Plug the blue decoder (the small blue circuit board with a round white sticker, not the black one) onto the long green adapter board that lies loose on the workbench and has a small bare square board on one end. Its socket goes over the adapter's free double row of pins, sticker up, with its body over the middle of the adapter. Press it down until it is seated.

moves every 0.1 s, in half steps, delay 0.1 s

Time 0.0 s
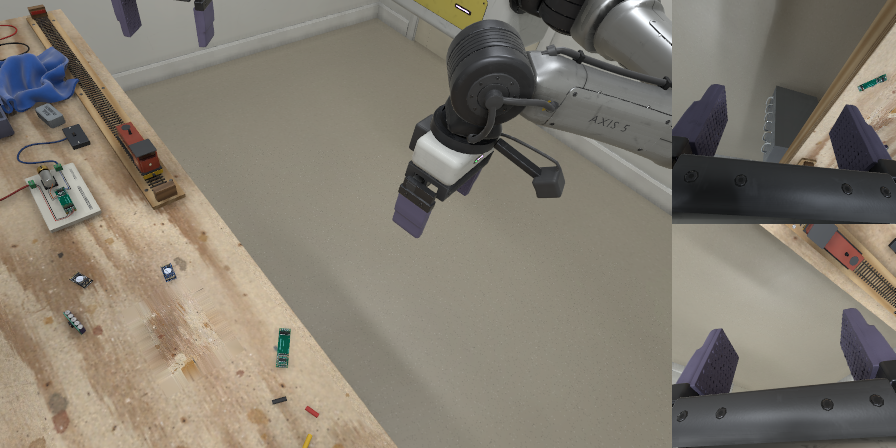C549 R449585402502600497401502513094e458537484 L538602345497600500432498427094e620569346

hold
B500500494
B500500480
B500500463
B500500448
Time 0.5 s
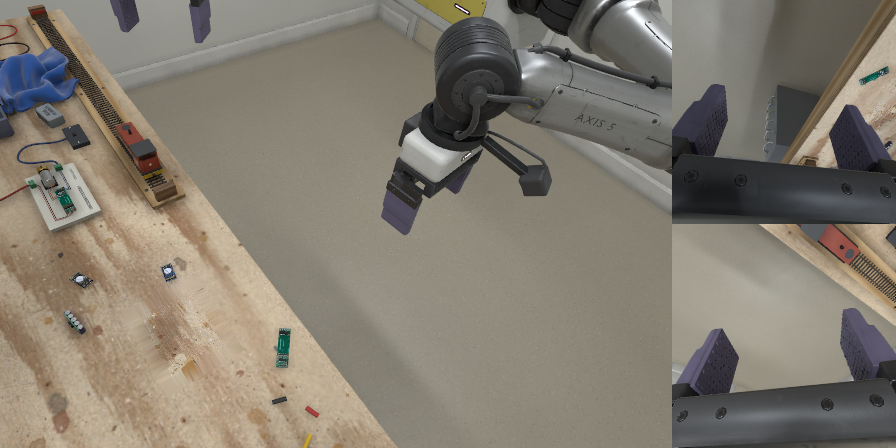C549 R444585409502600497402502518094e458537491 L530602347497600500428498431094e612569344

B500500439
B500500437
B500500444
B500500457
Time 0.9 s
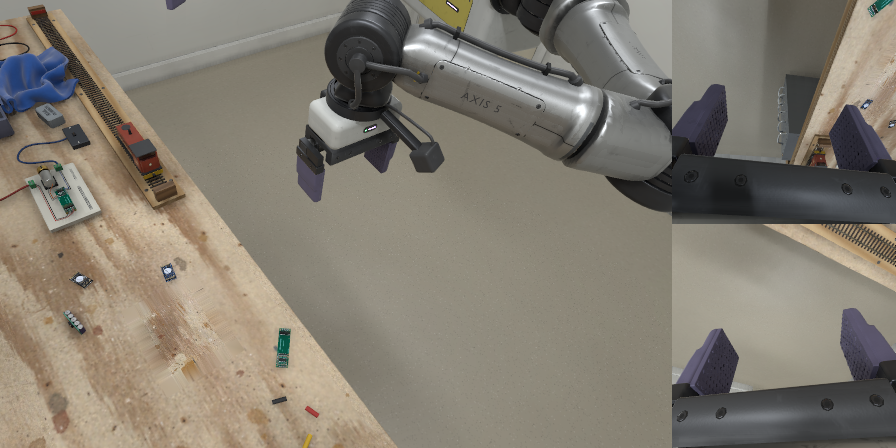C549 R432585431501600496406502534094e459537507 L508602357497600501418498443094e591569341

B500500475
hold
hold
hold
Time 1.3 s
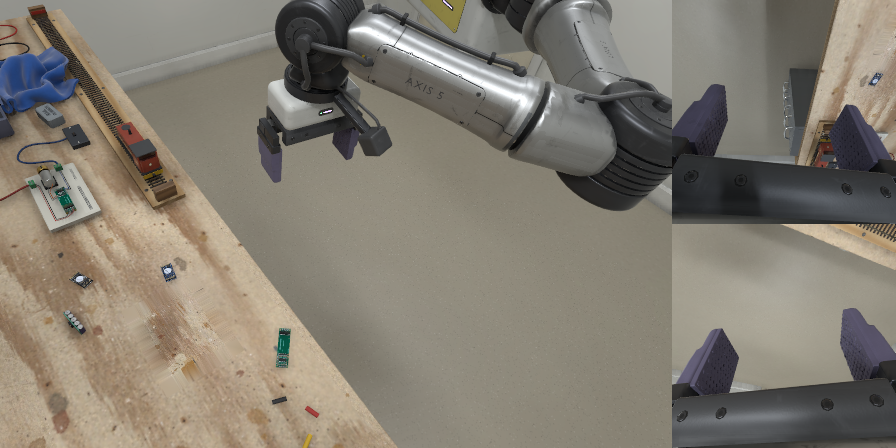C549 R429585440501600496408503540094e461537517 L499602361497600501414498448094e579569340

hold
hold
L484504495493520508460
L466510488485544514460
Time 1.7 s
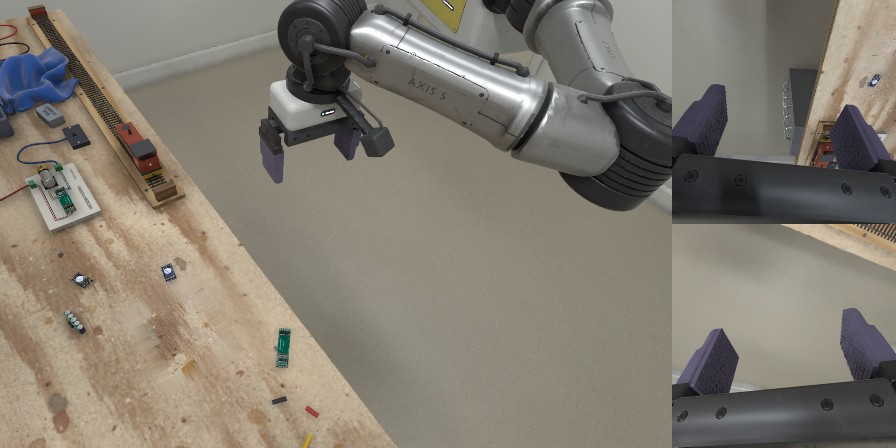C549 R429585440501600496408502540094e461537517 L499602361496600500414497449094e579569340

L449516483478564517460
L441518482472578516500
L438520482470584513460
L438520482469586506460e469502506
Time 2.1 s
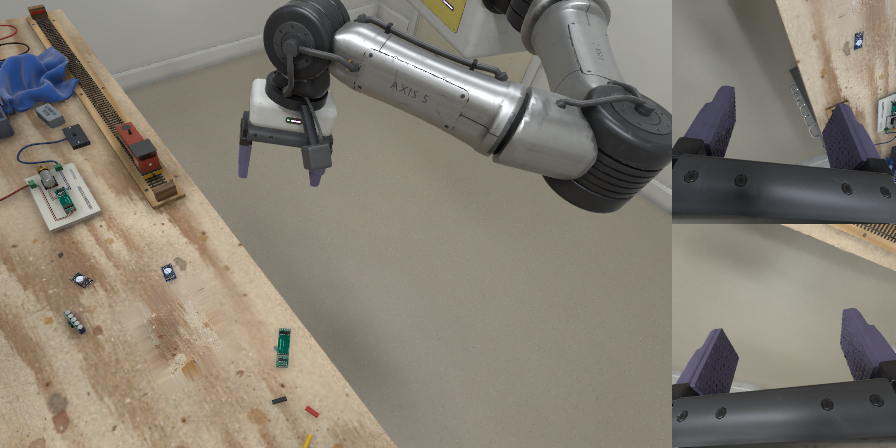C549 R429585440501600496408502540094e461537517 L488605358482598489402482499076e575571340

L441520482468586501460e469498506
L442520484468588497468
L445524484467586493500
L448524484467586490500
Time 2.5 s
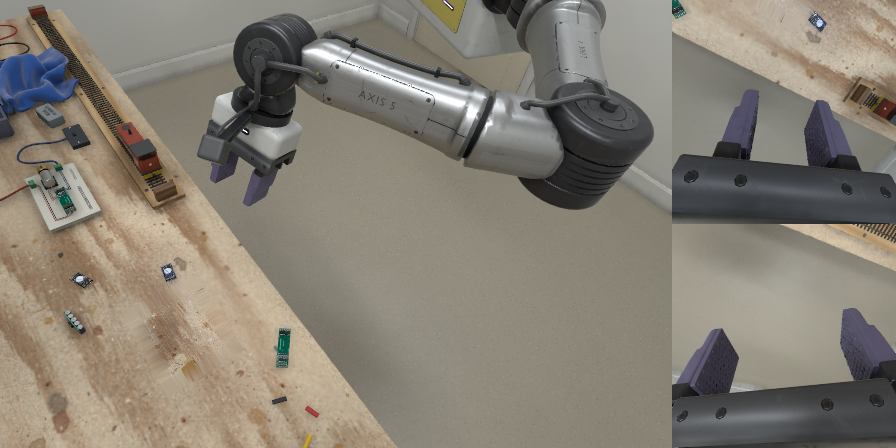C549 R429585440501600496408502540094e461537517 L474610353472594481427492567035e566572342

L448526484469586489500
L449526486471586485500e460500510
L450528488471584482500e457496513
L452530486473586481500e454498515
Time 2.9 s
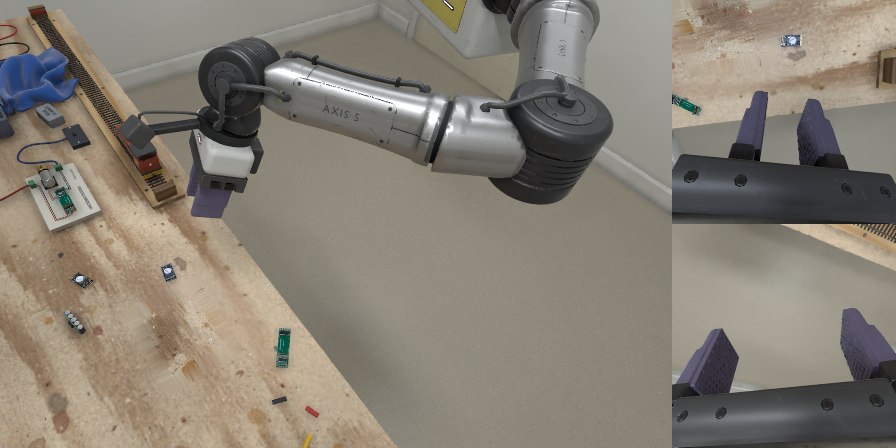C549 R429585440501600496408502540094e461537517 L464615351469593479474513596030e560573344

L455534487475586477500
L456536488478586474500
L456540491485586471500
L458546492491584469500
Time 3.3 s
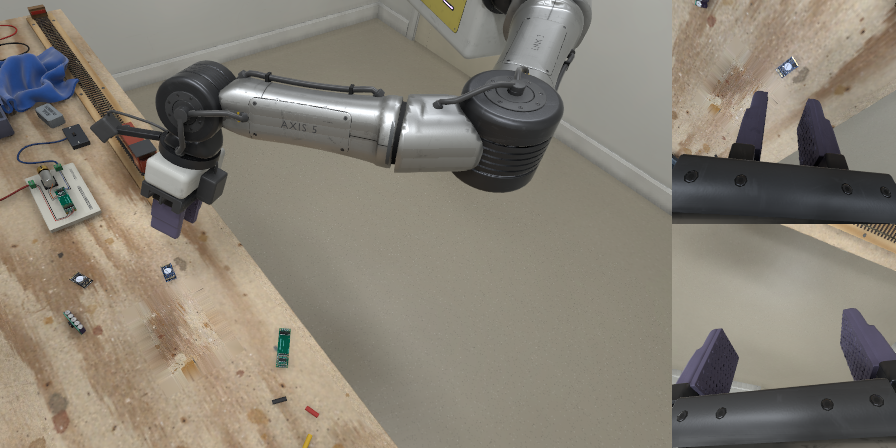C549 R429585440501600496408502540094e461537517 L455623348474595482539528588030e550573348

L465552494499576468500
L474556495506566468500
L485552497513544467500
L494542499515524473500
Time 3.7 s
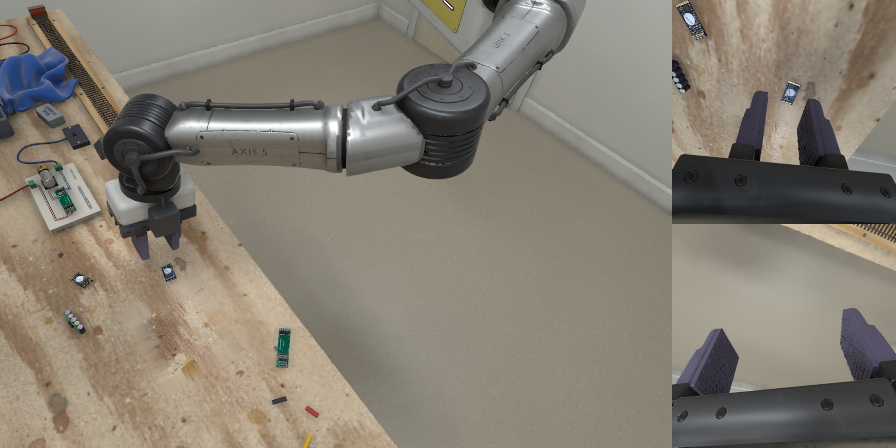C549 R429585440501600496408502540094e461537517 L448634347490599494582512556030e535578356

L500524503511510484500
hold
hold
hold
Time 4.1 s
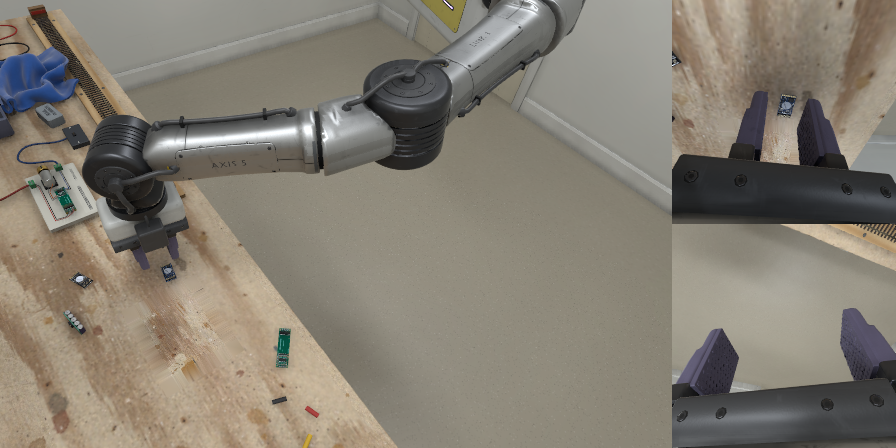C549 R429585440501600496408502540094e461537517 L448638347500600500586500550030e527582363

L510512490
L519524483
L519532485500502500500
L509530496
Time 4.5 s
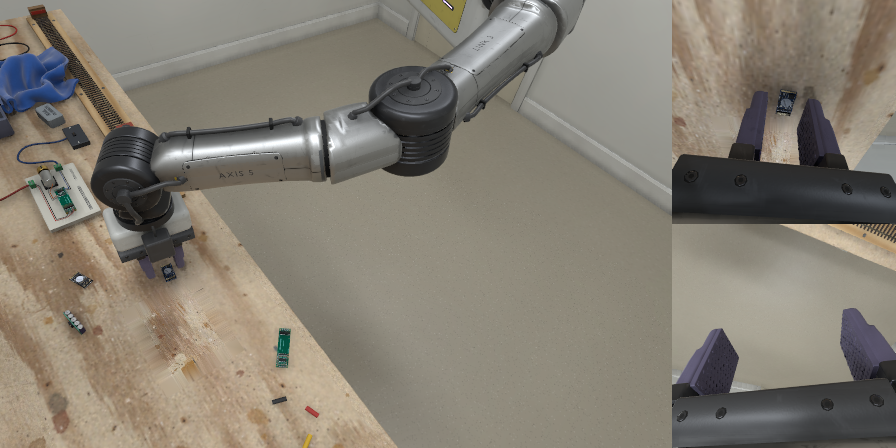C549 R429585440501600496408503540094e461537517 L450643344500600500587500550030e529584361

L502522499e498504501
L500514500
hold
L500502500
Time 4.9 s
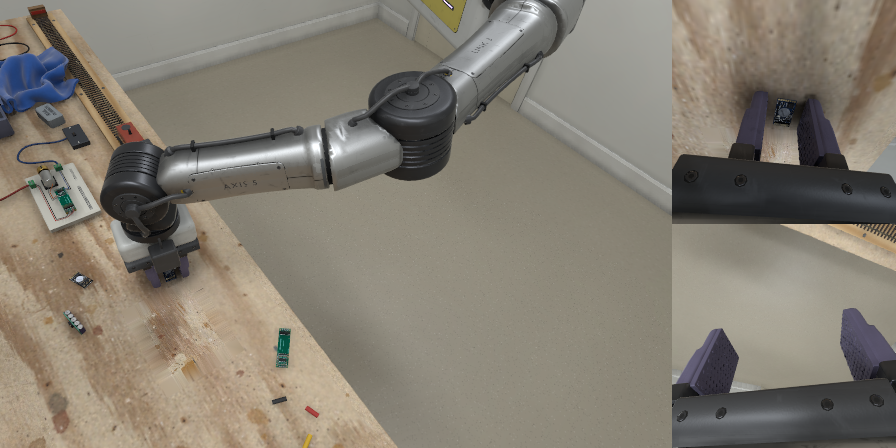C549 R429585440501600496408502540094e461537517 L451646344500600500587500549030e529584361

L500500500500500500470
hold
hold
hold
hold
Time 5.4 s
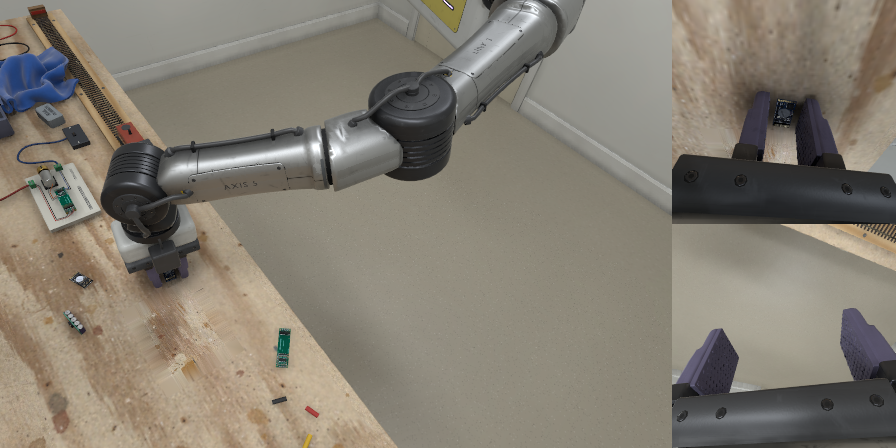C549 R429585440501600496408502540094e461537517 L451646344500600500587500549023e529584361

hold
hold
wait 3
L505482496497490502500
L511464492493478508500
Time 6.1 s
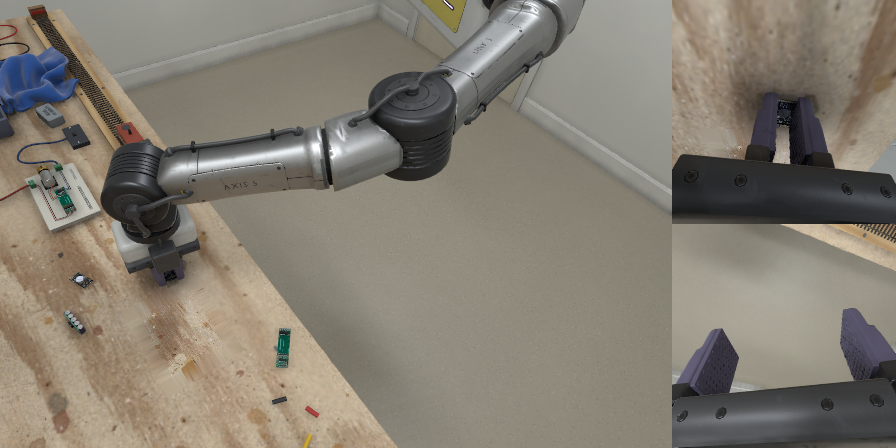C549 R429585440501600496408502540094e461537517 L451646344500600500587500550015e530584360

L522454483491460514500
L530460477490444520500
L536468475493436520500
L539474475496434521500e565484463
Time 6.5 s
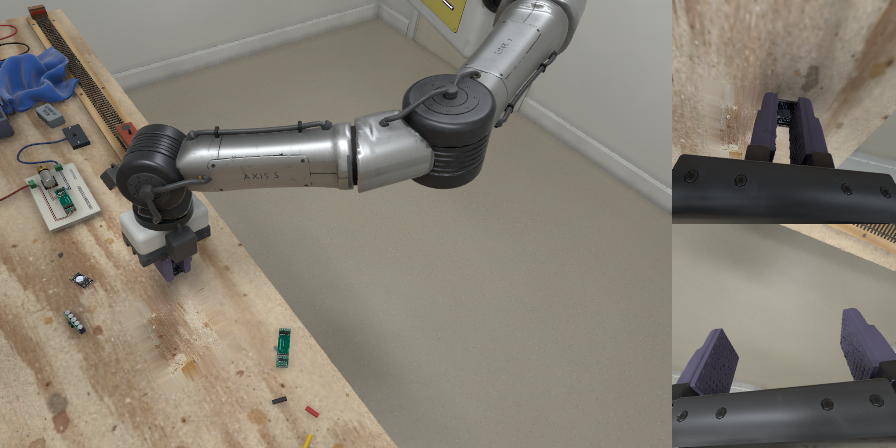C549 R429585440501600496408503540094e461537517 L455638341491599492569512571015e539580353

L539480475500434520500e557484469
L539486475503434520500
L537488476506432521500
L540490477507432520500
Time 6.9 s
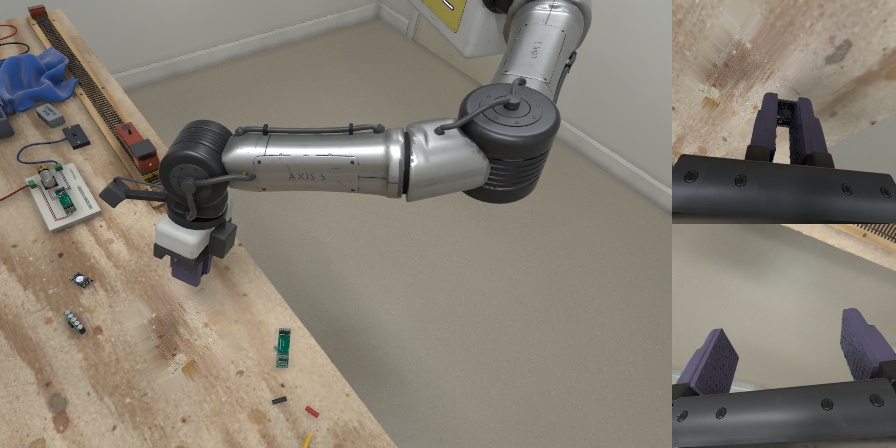C549 R429585440501600496408503540094e461537517 L463633336482597485525520595015e552577346

L540492477509434518500
L542494476512434519500
L540496477515434516500
L540500477515434516500e547496489
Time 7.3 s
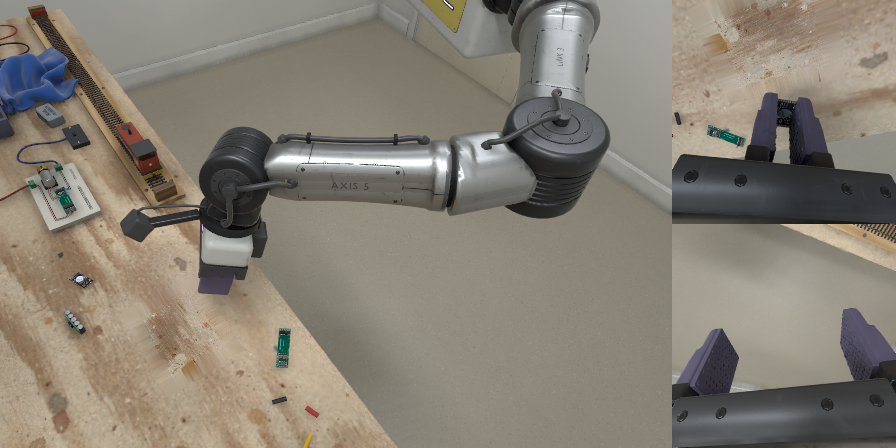C549 R429585440501600496408503540094e461537517 L472631331476595481474513596015e564578343

L540502477518434517500
L542502476519436515500
L543506477520434513500
L541508478521434511500
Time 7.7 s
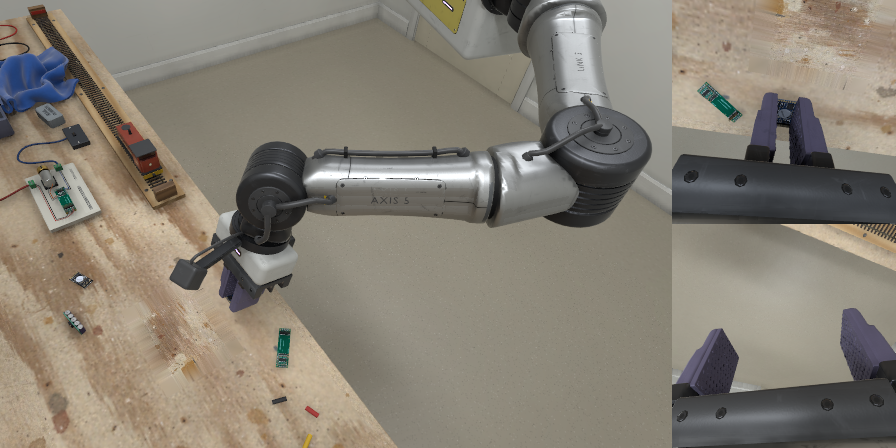C549 R429585440501600496408503540094e461538517 L482632325475595481428495569015e575578340

L540512480524436509500
L540516480526438505500
L537520482526442501500
L535526486526450498500e512500499
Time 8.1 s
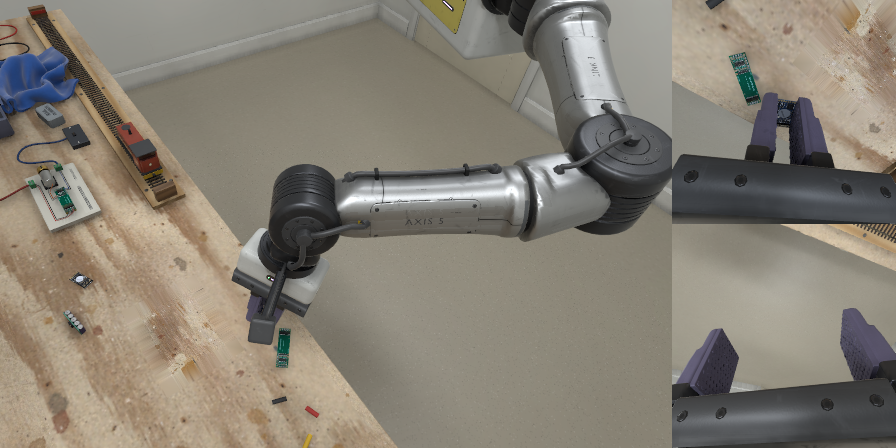C549 R429585440501600496408503540094e461538517 L489634321477596486407482531015e580579340

L526528491525464493500
L516528495523478490500
L506518501514492495500
L501506502504498499500
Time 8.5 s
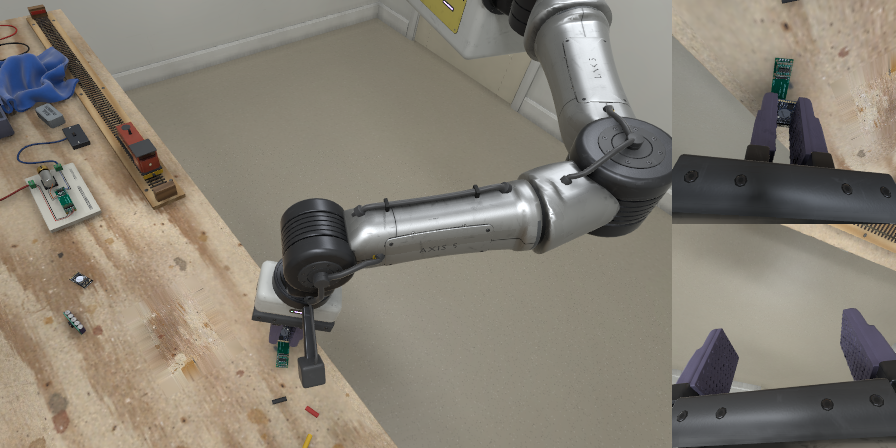C549 R429585440501600496408503540094e461538517 L495640319484599498401484501015e581580340

hold
hold
L499506498
L500514497
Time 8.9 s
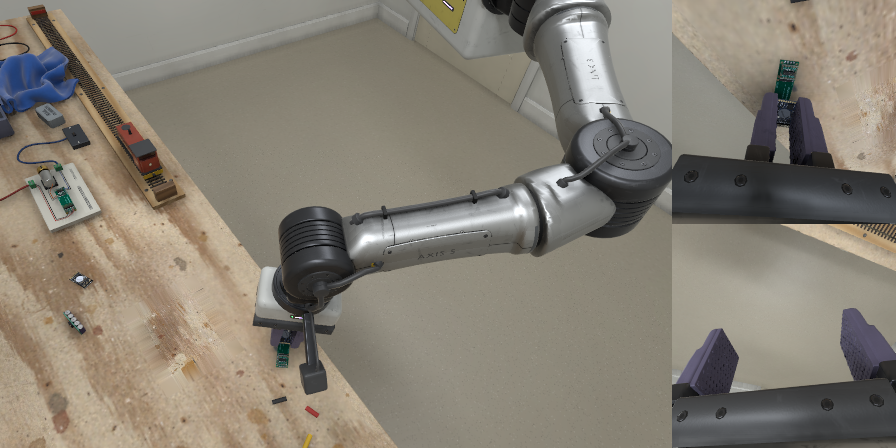C549 R429585440501600496408502540094e461538517 L495640319484599500401484499015e580580340

L499516498
L500512500
L500506500
hold
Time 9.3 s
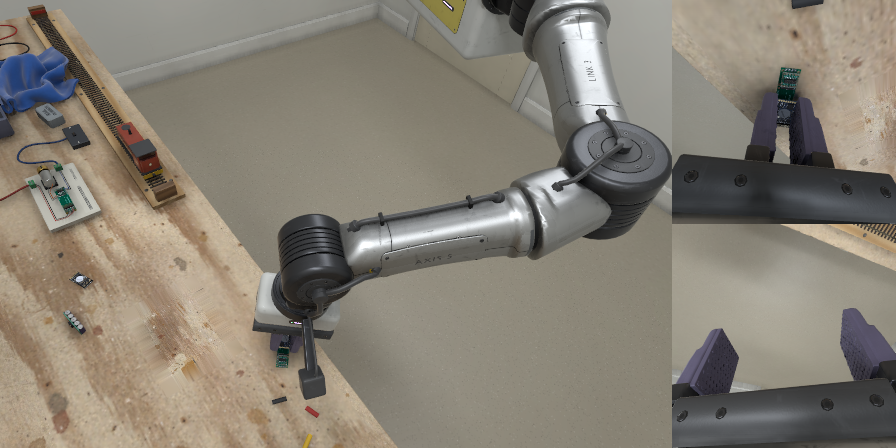C549 R429585440501600496408502540094e461538517 L495643319484599500401484499015e580581340

hold
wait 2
L498496501
L498492501
L500498500
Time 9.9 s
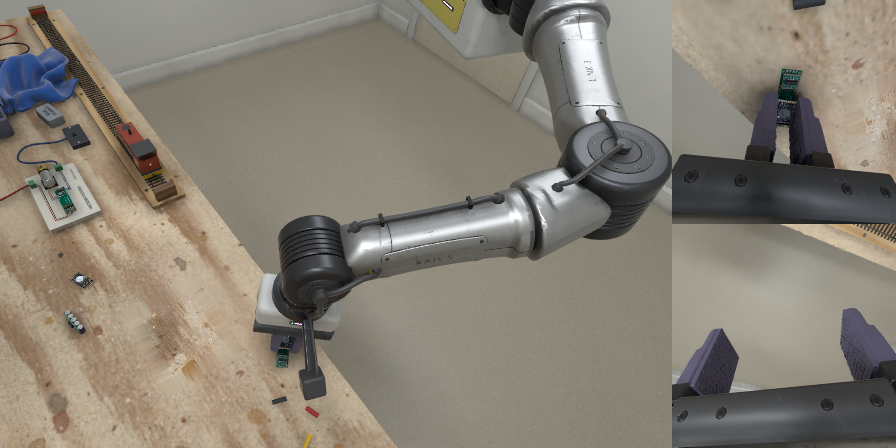C549 R429585440501600496408502540094e461538517 L495643319484599500401484499015e580581340

L500506500
hold
hold
hold
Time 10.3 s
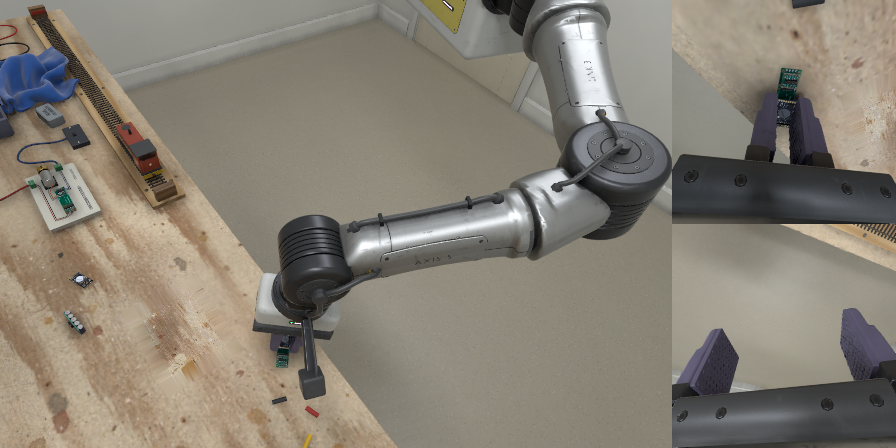C549 R429585440501600496408502540094e461538517 L495644319484599500401484499015e580582340

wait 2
L500500500500498500500
L500500500500496500500
L500502500500496500500
hold
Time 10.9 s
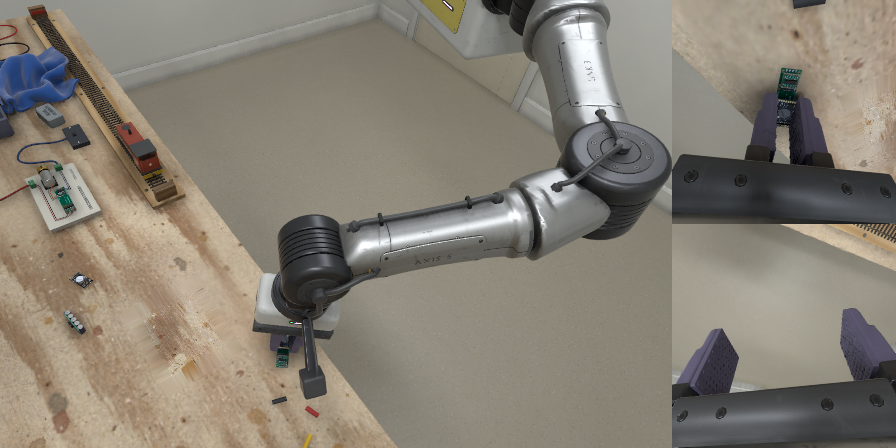C549 R429585440501600496408502540094e461538517 L495643319484599500401484498015e580582340

L500502500
L500502500
L500502500
L500504500
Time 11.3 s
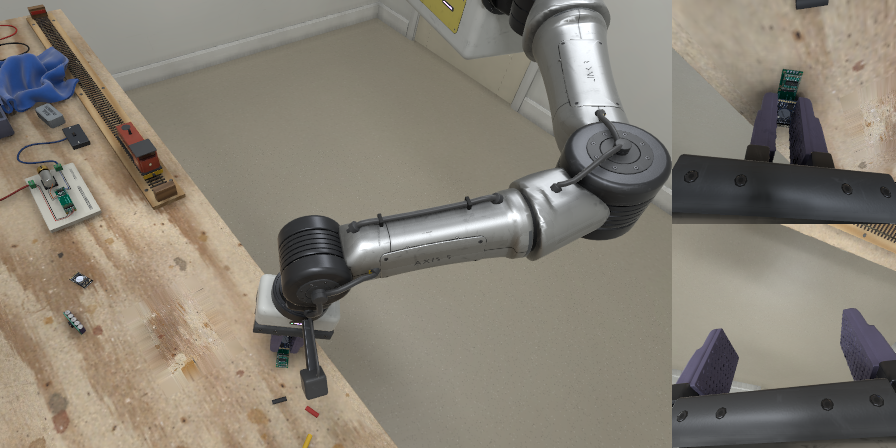C549 R429585440501600496408502540094e461538517 L495644319484599499401484497015e580582340

hold
hold
L500500500
L500498500
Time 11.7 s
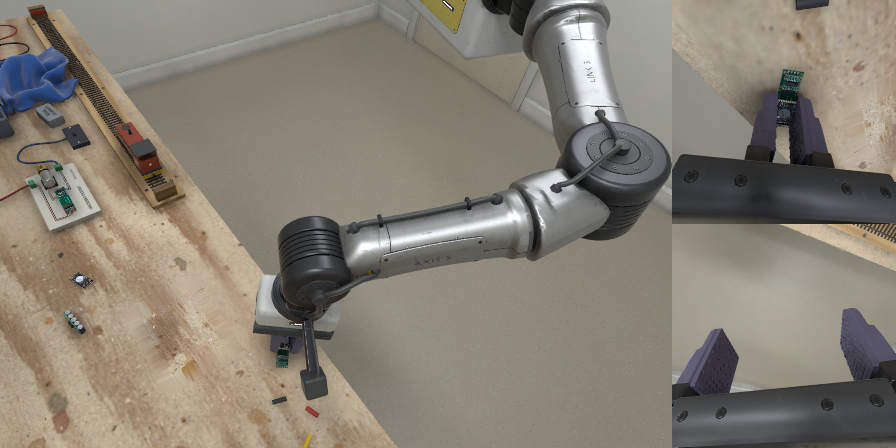C549 R429585440501600496408502540094e461538517 L495644319484599500401484497015e580582340

L500496500
hold
hold
hold
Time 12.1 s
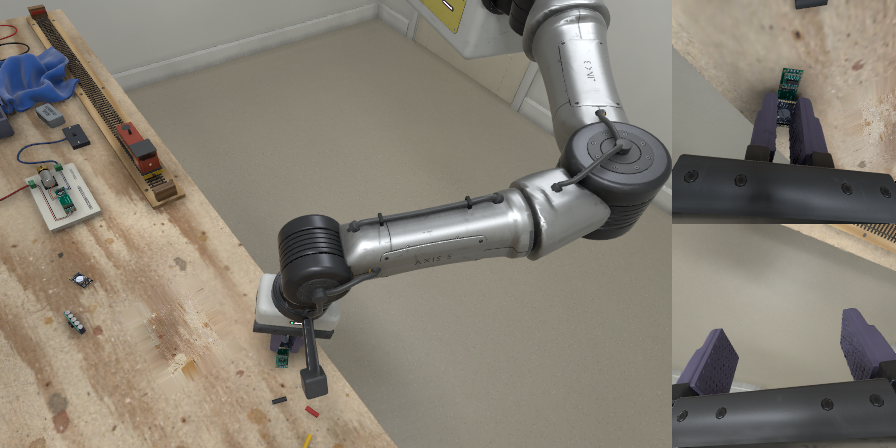C549 R429585440501600496408502540094e461538517 L495643319484599499401484497015e580582340

hold
L500496500500502500500
L500492500500504500500
L500498500500504500500
L500506500
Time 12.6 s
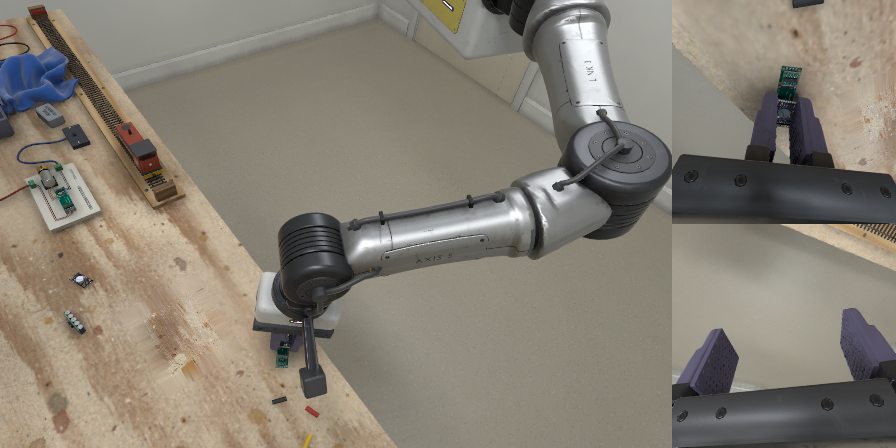C549 R429585440501600496408502540094e461538517 L495643319484599500401484499015e580581340

hold
hold
hold
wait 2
L500500500500496500500
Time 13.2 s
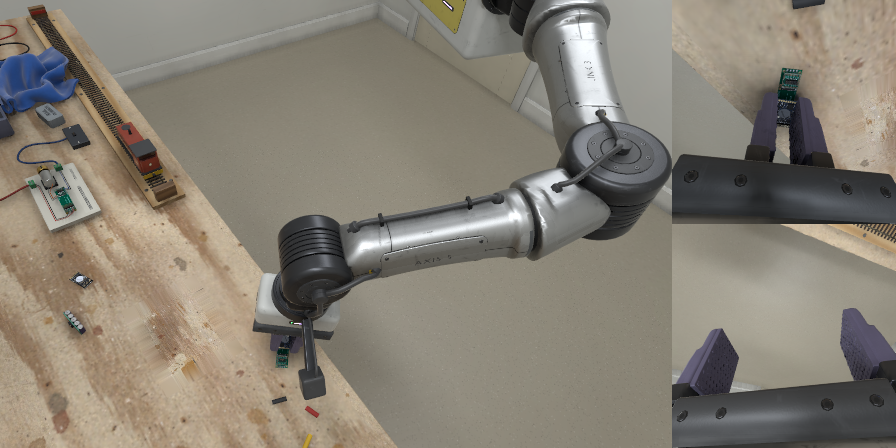C549 R429585440501600496408502540094e461538517 L495643319484599500401484499015e580582340

L500500500500494500500
L500502500500496500500
hold
L500502500
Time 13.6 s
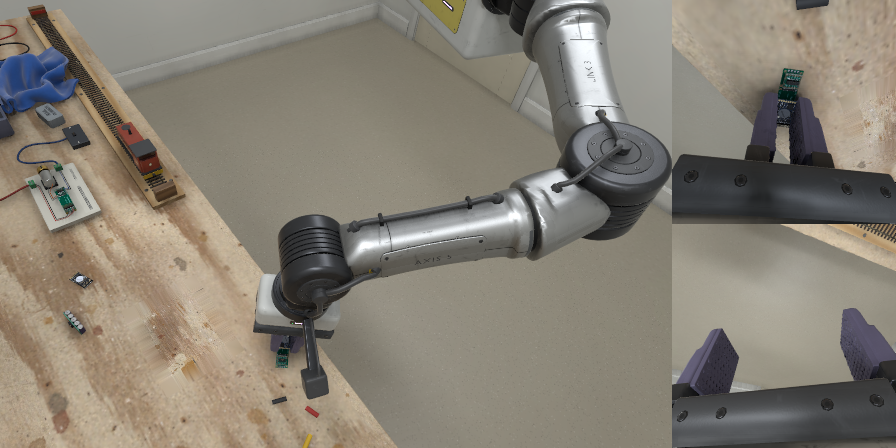C549 R429585440501600496408502540094e461538517 L495644319484599499401484496015e580582340

L500502500
L500504500
hold
hold
hold
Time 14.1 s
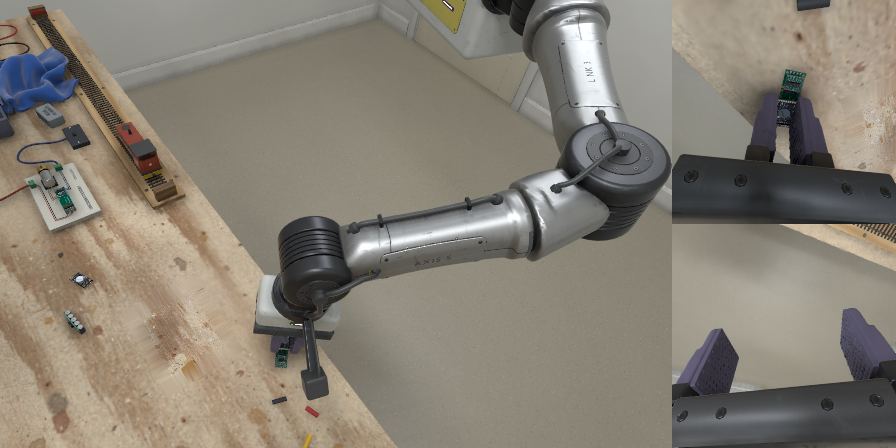C549 R429585440501600496408502540094e461538517 L495644319484599499401484496015e580582340

L498502501500502500500
L497502502500506500500
L497502502
hold
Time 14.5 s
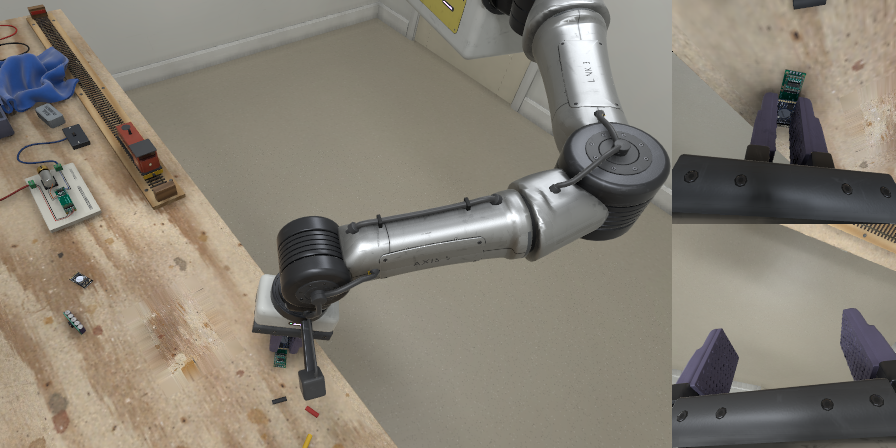C549 R429585440501600496408502540094e461538517 L495644319484599500401484499015e580582340

hold
L498504501
hold
L500506500500500497500
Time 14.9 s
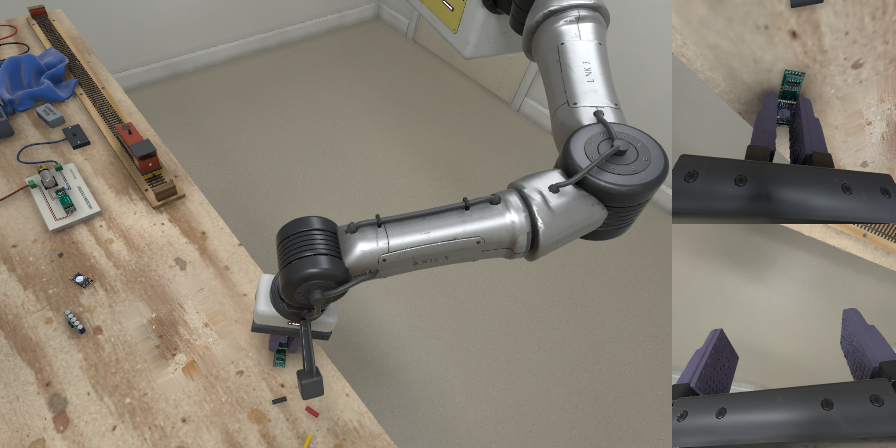C549 R429585440501600496408502540094e461538517 L494644319484599500401484499015e579582340

L501506502500500490500
L500508500499500483500
L500508500500500480500
L501508502500500480500
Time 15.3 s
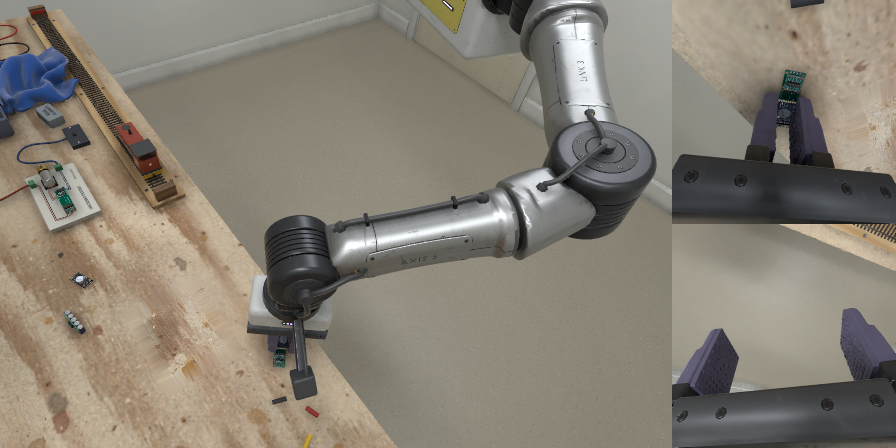C549 R429585440501600496408502540094e461538517 L494644319492600500400492499015e576582340

L501508502
L501508502499500496500
hold
hold
L503504500
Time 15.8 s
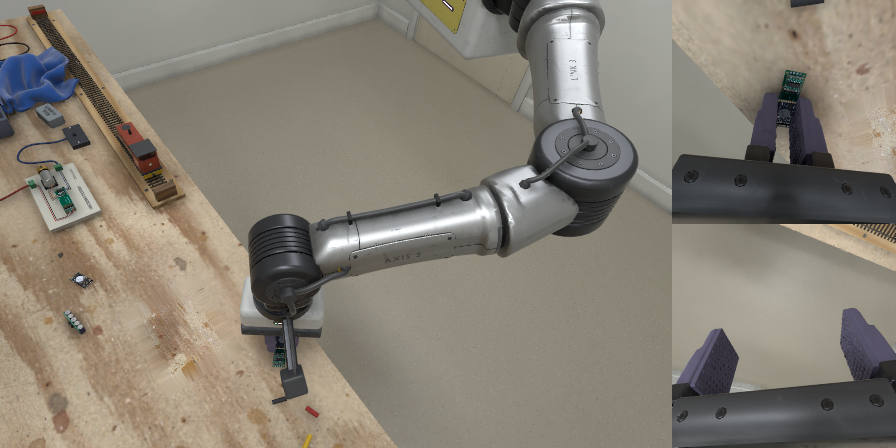C549 R429585440501600496408502540094e461538517 L494644319499600500400499499015e572582341

L503498500
L501494502499500508500
L500490500498500517500
L502488499500500520500
L500490500500500520500
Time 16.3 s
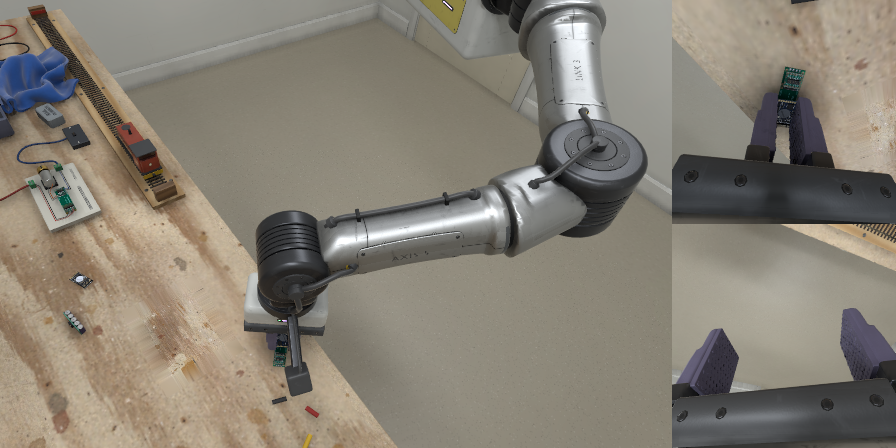C549 R429585440501600496408502540094e461538517 L494643320494600499400494499015e575582341

L500494500500500513500
hold
hold
hold
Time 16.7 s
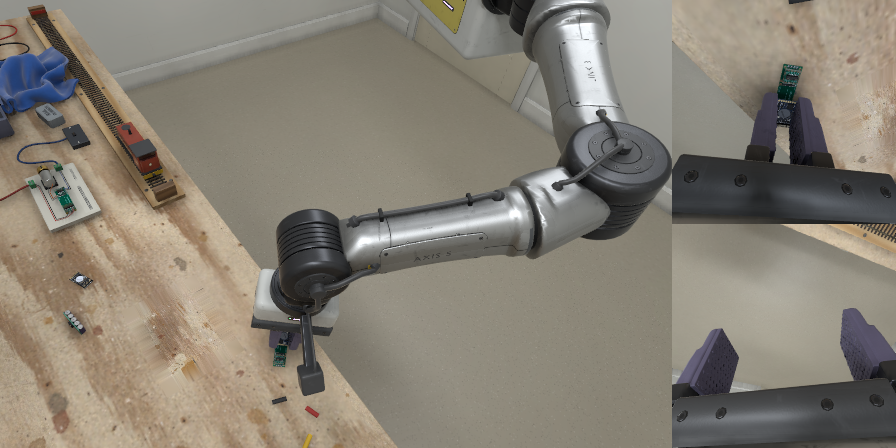C549 R429585440501600496408503540094e461538517 L495642319484599499401484499015e580582340

L498502501500504500500
L497506500500506500500
L497508500
L500510500500502500500
